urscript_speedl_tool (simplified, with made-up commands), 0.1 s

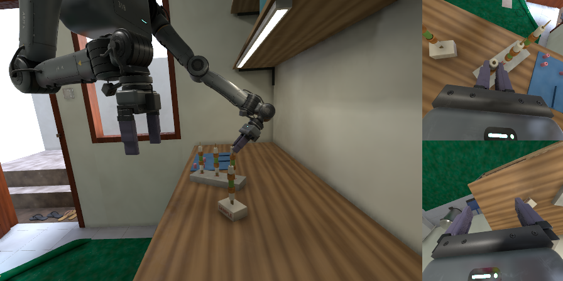R -164 96 447, 0 100 0, 20 0 98, 94. L 93 221 816, -69 70 -17, -23 0 97, 17. Base. Camera 394, -1 21 98, 100 6 0

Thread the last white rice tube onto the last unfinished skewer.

right: speedl(in_tool([0.000, 0.000, 0.000, 0.00, 0.00, 0.00]), a=5)
right: rq_move(0)
left: speedl(in_tool([-0.021, 0.003, 0.011, 0.00, 0.00, 0.00]), a=5)
left: rq_move(214)
set_base([0.000, 0.000, 0.00])
